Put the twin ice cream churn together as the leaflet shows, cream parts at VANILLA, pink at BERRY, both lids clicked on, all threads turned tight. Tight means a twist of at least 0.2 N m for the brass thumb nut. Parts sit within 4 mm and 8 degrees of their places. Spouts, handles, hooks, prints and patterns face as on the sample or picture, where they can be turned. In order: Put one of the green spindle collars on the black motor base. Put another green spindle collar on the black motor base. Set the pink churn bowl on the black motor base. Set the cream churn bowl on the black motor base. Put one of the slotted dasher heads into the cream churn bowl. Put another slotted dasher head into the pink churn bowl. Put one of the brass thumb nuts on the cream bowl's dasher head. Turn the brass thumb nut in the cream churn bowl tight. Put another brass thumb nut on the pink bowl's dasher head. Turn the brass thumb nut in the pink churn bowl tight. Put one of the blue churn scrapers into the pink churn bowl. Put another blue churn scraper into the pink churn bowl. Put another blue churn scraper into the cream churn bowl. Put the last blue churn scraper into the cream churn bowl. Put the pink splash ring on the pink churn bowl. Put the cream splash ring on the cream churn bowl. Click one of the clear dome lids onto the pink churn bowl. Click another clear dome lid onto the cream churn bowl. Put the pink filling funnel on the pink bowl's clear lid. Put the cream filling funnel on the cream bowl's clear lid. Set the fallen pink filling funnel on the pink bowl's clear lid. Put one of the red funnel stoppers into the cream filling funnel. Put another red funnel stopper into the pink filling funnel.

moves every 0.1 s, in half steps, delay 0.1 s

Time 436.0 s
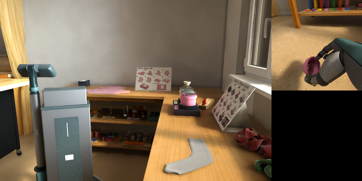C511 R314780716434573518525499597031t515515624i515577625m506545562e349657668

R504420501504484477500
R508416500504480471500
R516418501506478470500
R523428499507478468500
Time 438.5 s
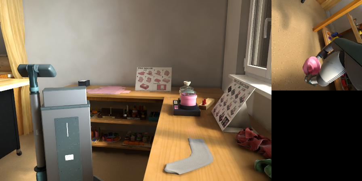C511 R345721715517598512444500583031t515515624i515577625m506545562e369591648

R500478500e500478500
R500472500e500472500
R500466500e499466501
R500460500e500460500
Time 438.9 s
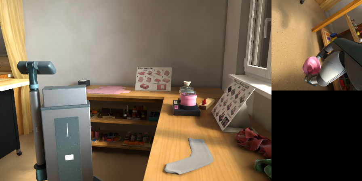C511 R345715715517598512444500583031t515515624i515577625m506545562e369585648

R500454500e501454496
R501450499e501452493
R501452499e501454496
R500456500e500456497
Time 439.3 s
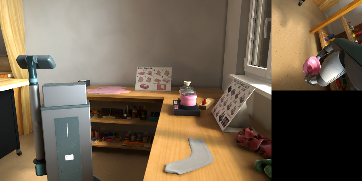C511 R345704715517598512444500583031t515515624i515577625m506545562e369575647

R499462501e499460501
R500458500e500458500
R500456500e501456499
R500458500e500458500
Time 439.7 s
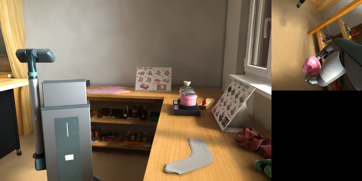C511 R345695715517598512444500583031t515515624i515577625m506545562e369566647

R500460500e500460500
R500460500e500460500
R500460500e500460500
R500462500e499460501
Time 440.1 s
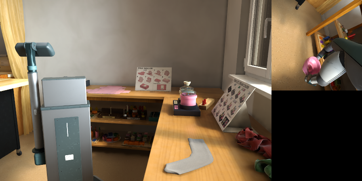C511 R345687715517598512444500583031t515515624i515577625m506545562e369557647

R500458500e500458500
R500458500e500458500
R500458500e500458500
R500462500e499460501
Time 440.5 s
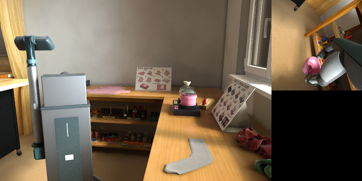C511 R345678715517598512444500583031t515515624i515577625m506545562e369548647

R500458500e500458500
R500458500e500458500
R500458500e500458500
R500458500e500458500
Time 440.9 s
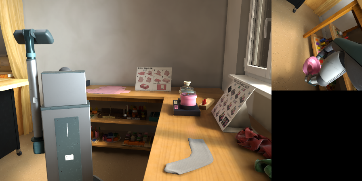C511 R345669715517598512444500583031t515515624i515577625m506545562e369539647

R500458500e500458500
R500458500e500458500
R500460500e500458500
R500458500e500458500
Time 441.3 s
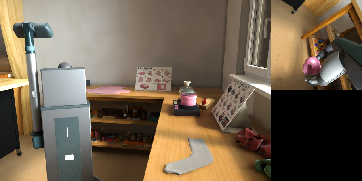C511 R345660715517598512444500583031t515515624i515577625m506545562e369530647

R500458500e500458500
R500458500e500458500
R500460500e500458500
R500458500e500458500
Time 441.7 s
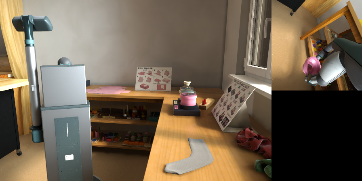C511 R345651715517598512444500583031t515515624i515577625m506545562e369521647

R500456500e500458500
R500456500e501456499
R501460499e500460500
R500462500e499460501
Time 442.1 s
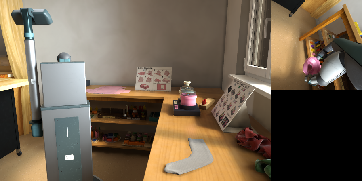C511 R345642715517598512444500583031t515515624i515577625m506545562e369512647

R500460500e500460503
R500462500e500460503
R500468500e497464506
R500474500e497472506
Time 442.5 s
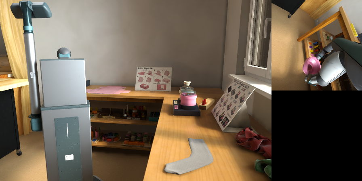C511 R345634715517598512444500583031t515515624i515577625m506545562e369504648

R500482500e500480503
R500488500e500488500
hold
hold
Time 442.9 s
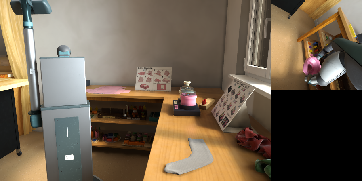C511 R345632715517598512444500583031t515515624i515577625m506545562e369501648

hold
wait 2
R500494500
R500486500e501486499
R501478499e500478500
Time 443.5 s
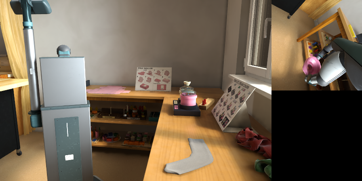C511 R345630715517598512444500583031t515515624i515577625m506545562e369500648

R503472500e500470503
R500466500e499466501
R500458500e500458500
R500452500e501454496
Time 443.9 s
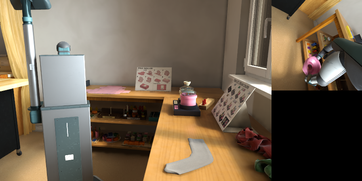C511 R345623715517598512444500583031t515515624i515577625m506545562e369493648

R500448500e503452494
R500450500e501454496
R500454500e501456499
R500458500e500458500
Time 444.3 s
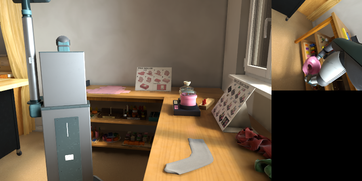C511 R345612715517598512444500583031t515515624i515577625m506545562e369483647

R500458500e500458500
R500456500e500458500
R500458500e500458500
R500458500e500458500
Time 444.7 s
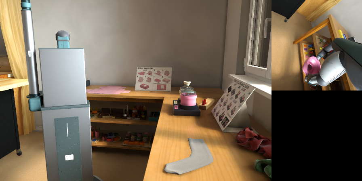C511 R345603715517598512444500583031t515515624i515577625m506545562e369473647

R500460500e500460500
R500460500e500460500
R500462500e500460500
R500460500e500460500
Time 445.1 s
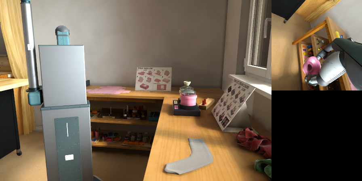C511 R345594715517598512444500583031t515515624i515577625m506545562e369465647

R500460500e500460500
R500458500e501458499
R500458500e501458499
R501460501e500460500
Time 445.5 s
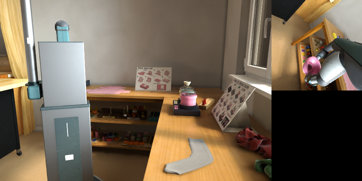C511 R345586715517598512444500583031t515515624i515577625m506545562e369456647

R501460501e500460500
R500460500e500460500
R500462500e499460501
R501460499e499460501
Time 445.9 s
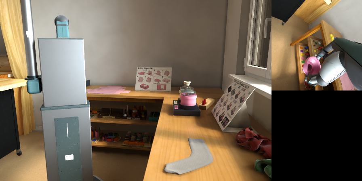C511 R345577715517598512444500583031t515515624i515577625m506545562e369448647

R500458500e500458500
R500458500e500458500
R500458500e500458500
R500458500e500458500
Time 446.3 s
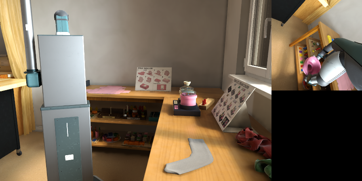C511 R345568715517598512444500583031t515515624i515577625m506545562e369439647

R500456500e500458500
R500458500e500458500
R500458500e500458500
R500458500e500458500
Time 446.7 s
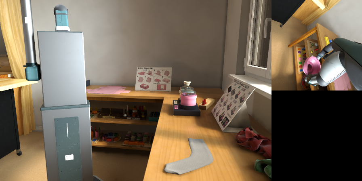C511 R345559715517598512444500583031t515515624i515577625m506545562e369429647

R501458499e500458500
R501462499e500460503
R500468500e499464507
R500476500e496474507
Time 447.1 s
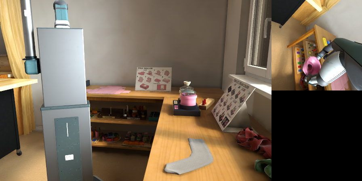C511 R345551715517598512444500583031t515515624i515577625m506545562e369421648

R500484500e499484504
hold
hold
hold
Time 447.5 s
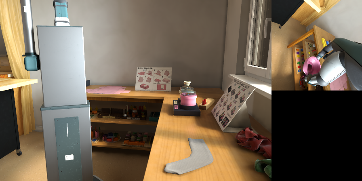C511 R345549715517598512444500583031t515515624i515577625m506545562e369419648

hold
hold
B502500496
B506500490
B510500482
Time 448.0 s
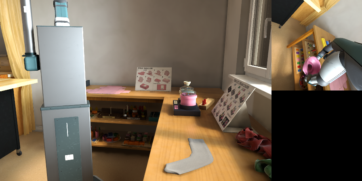C511 R347549716517598512445500584031t515515624i515577625m506545562e369419649

B514500476
R501500501 B517500470
B520499464
B524499458
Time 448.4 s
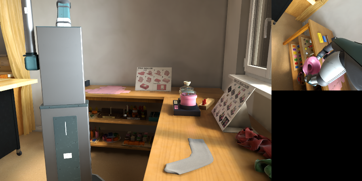C511 R357549726518598510453500588031t515515624i515577625m506545562e374419658

R501500501 B528499453
B530499449
R501500501 B533498442
B536498437
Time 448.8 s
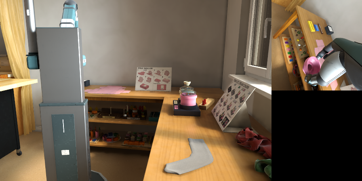C511 R378549743519598507467500594031t515515624i515577625m506545562e384419672

B539498434
R501500501t500516497 B541497431
B542497426
R503498500500500500500 B544497423
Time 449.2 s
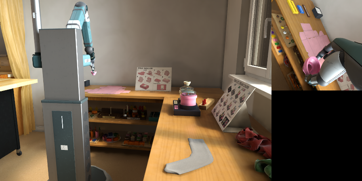C511 R410549759521598503487500599030t515515624i515577625m506545562e401419689

B546496422
B548496418
B549496417
B549496416
